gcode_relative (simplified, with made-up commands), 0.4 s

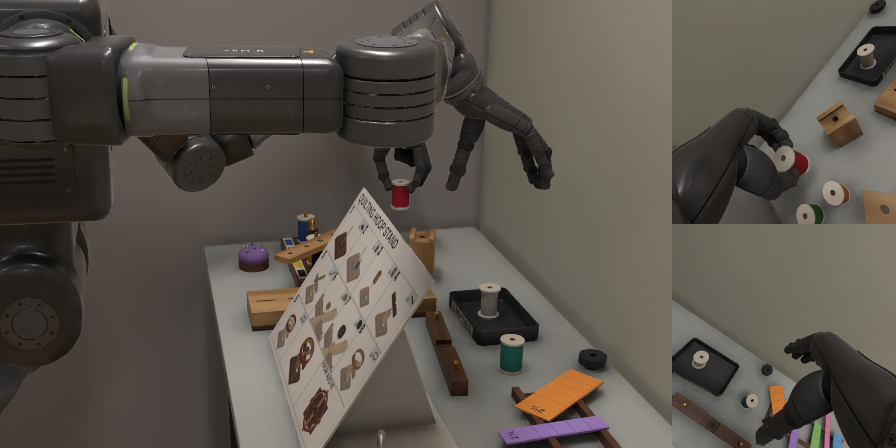R 571 2 267, 0 0 -100, 100 0 0, 96, tips 15 -12 123, 21 106 124, 4 106 125, -13 107 122, -28 104 102. L 549 394 142, 1 0 -100, -93 36 0, 24, tips 16 -28 124, 24 -67 125, 6 -67 125, -10 -41 58, -22 -40 52. Base. Camera 119 -1138 638, 19 92 -34, 98 -20 0

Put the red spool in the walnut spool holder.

T1 G91 G1 X-0.3 Y0.0 Z0.2
T2 G91 G1 X-86.8 Y16.0 Z8.7 A0.0 B-0.1 C9.6 S9.3
